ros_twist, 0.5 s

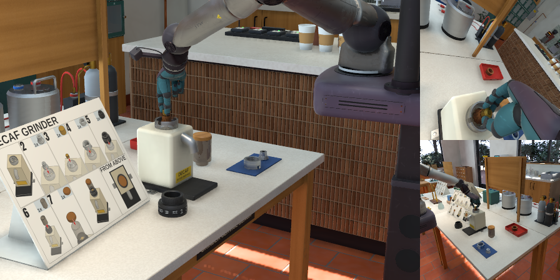R 569 74 221, -1 0 -100, 59 -81 0, 12, tips 14 32 124, 24 58 126, 6 59 126, -10 43 56, -22 42 51. Base. Camera -216 1616 675, 37 -88 -30, -92 -39 1

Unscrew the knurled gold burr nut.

twist: {linear: {x: 0.001, y: -0.002, z: 0.000}, angular: {x: 0.00, y: -0.01, z: 0.05}}
gripper: {position: 0.030}
thumb: {thumb_x: -0.001, thumb_y: -0.041, thumb_z: 0.007}
index: {index_x: 0.002, index_y: 0.040, index_z: 0.006}
middle: {middle_x: 0.000, middle_y: 0.030, middle_z: 0.004}
ring: {ring_x: 0.000, ring_y: -0.004, ring_z: 0.009}
little: {little_x: -0.001, little_y: -0.004, little_z: 0.007}
cmd_vel: {linear: {x: 0.000, y: 0.000}, angular: {z: 0.000}}
